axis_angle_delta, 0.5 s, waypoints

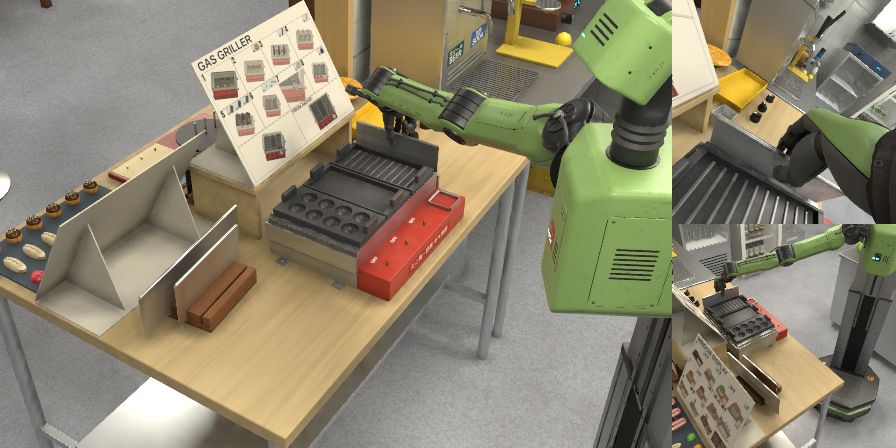R 351 -779 979, 0 -4 -100, -50 -87 3, 15, tips 15 32 124, 24 62 126, 6 62 125, -10 40 64. Base. Camera 377 949 2008, 6 -80 -60, -100 -7 0

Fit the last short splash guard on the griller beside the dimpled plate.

position: 3.5 3.1 6.9; rotation: 0.38 0.48 0.79 12.5; gripper: 1.5; thumb: 0.0 0.0 0.0; index: 0.0 0.0 0.0; middle: 0.0 0.0 0.0; ring: 0.0 0.0 0.1
base: 0.0 0.0 0.0
